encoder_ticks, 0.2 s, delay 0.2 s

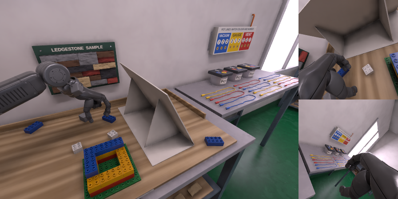R joints 151 71 -86 118 67 -96 56, 447 -369 359, 49 -18 -85, 80 -30 52, 50, tips 15 14 124, 24 79 125, 7 79 125, -10 40 66, -22 39 59. L joints 112 49 -87 83 99 -68 -3, 602 229 110, -3 2 -100, -78 62 4, 50, tips 15 -14 124, 23 -79 125, 7 -80 125, -10 -40 66, -22 -39 60. Torso joints 178. Base. Camera 175 3 427, 88 4 -48, 4 -100 -1
3763,2850,1068,3388,2813,950,2683,50,15,14,124,24,79,125,7,79,125,-10,40,66,-22,39,59,3327,2603,1053,2995,3175,1271,2011,50,15,-14,124,23,-79,125,7,-80,125,-10,-40,66,-22,-39,60,178,0,0,2048

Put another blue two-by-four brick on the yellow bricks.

3767,2849,1070,3387,2815,947,2682,50,15,14,124,24,80,125,7,80,126,-10,40,66,-22,39,59,3299,2459,1026,2735,3135,1340,2018,50,15,-14,124,23,-79,125,6,-80,126,-10,-40,66,-21,-39,60,177,0,0,2048
